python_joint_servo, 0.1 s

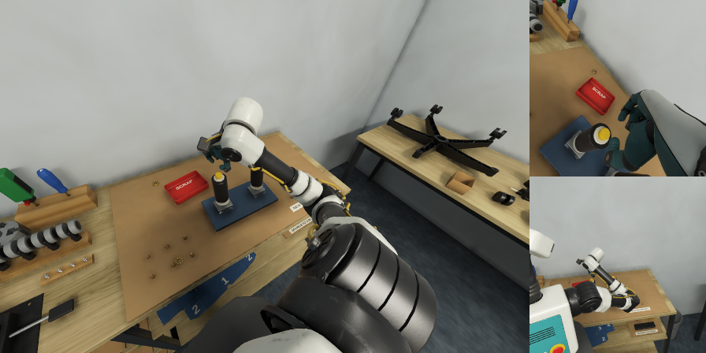R joints 21 49 134 45 -100 32, 450 -331 246, 1 0 -100, 100 0 1, 17, tips 17 23 107, 17 66 108, 7 44 74, -10 40 66, -21 39 59. Torso joints 287. Base. Head -51 42. Camera 83 -70 648, 40 -57 -71, -78 -62 6
arm.servo_j([0.374, 0.850, 2.332, 0.789, -1.743, 0.552])
arm.gripper.move(0.017)
arm.move_thumb(0.017, 0.023, 0.107)
arm.move_index(0.017, 0.066, 0.108)
arm.move_middle(0.007, 0.044, 0.074)
arm.move_ring(-0.010, 0.040, 0.066)
arm.move_little(-0.021, 0.039, 0.059)
torso.move(0.287)
base.move(0.000, 0.000, 0.000)
head.move(-0.896, 0.739)

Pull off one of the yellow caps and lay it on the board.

arm.servo_j([0.351, 0.860, 2.330, 0.785, -1.717, 0.555])
arm.gripper.move(0.008)
arm.move_thumb(0.018, 0.033, 0.104)
arm.move_index(0.019, 0.057, 0.104)
arm.move_middle(0.007, 0.044, 0.072)
arm.move_ring(-0.010, 0.040, 0.064)
